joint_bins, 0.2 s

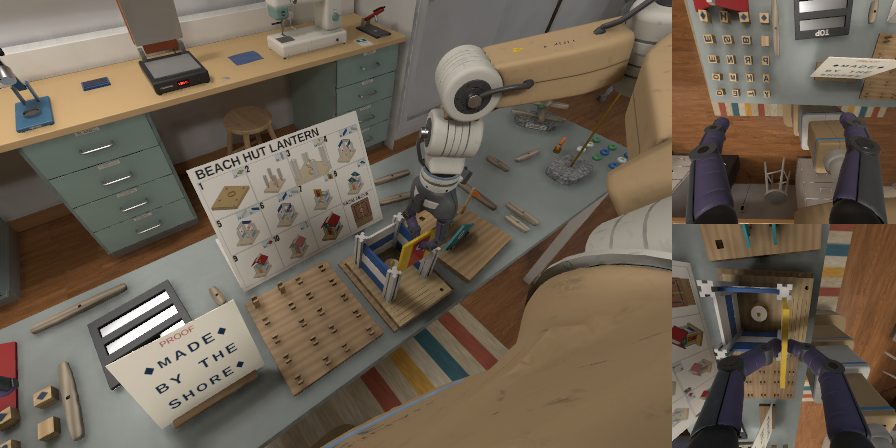R joints 113 69 -128 120 -72 0 -38, 286 -423 186, -2 1 -100, -100 7 2, 0, tips 0 -9 145, 0 8 146. L joints 121 31 -102 115 -83 26 -97, 345 222 345, 0 0 -100, 0 -100 0, 126, tips 0 75 146, 0 -74 147. Torso joints 605. Base. Head -38 48. Camera 77 -49 677, 52 -41 -75, -62 -79 0

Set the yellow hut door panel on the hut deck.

111 125 125 120 143 118 123 0 128 128 128 128 128 128 128 128 128 128 128 128 128 255 128 128 128 128 128 128 128 128 128 128 128 128
